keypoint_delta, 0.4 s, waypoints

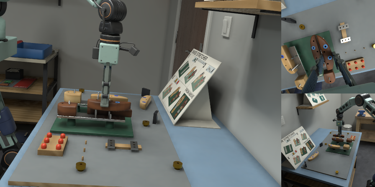R -86 295 1034, -1 100 0, 8 0 -100, 36. Base. Camera 1229, 3 25 97, 99 -10 0

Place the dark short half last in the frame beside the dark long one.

R499511500501499490499499512
